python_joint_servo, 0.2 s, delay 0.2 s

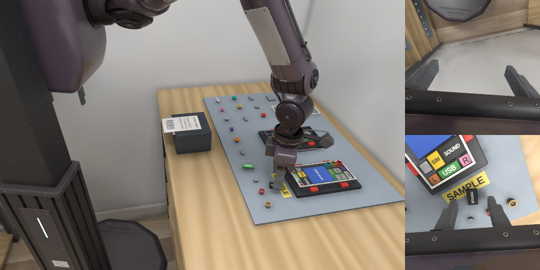R joints 54 137 -119 105 -32 13 -25, -26 -600 46, 0 0 -100, -99 13 0, 48. L joints -28 -5 -12 133 -30 -109 37, 281 122 51, 0 0 -100, 0 100 0, 110. Torso joints 786. Base. Camera -590 -437 588, 80 6 -60, 9 -100 2
right.servo_j([0.947, 2.396, -2.080, 1.833, -0.556, 0.225, -0.434])
right.gripper.move(0.048)
left.servo_j([-0.490, -0.082, -0.204, 2.329, -0.531, -1.903, 0.650])
left.gripper.move(0.110)
torso.move(0.786)
base.move(0.000, 0.000, 0.000)

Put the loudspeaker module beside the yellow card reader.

right.servo_j([0.953, 2.387, -2.090, 1.831, -0.550, 0.214, -0.431])
left.servo_j([-0.490, -0.082, -0.205, 2.329, -0.531, -1.904, 0.651])
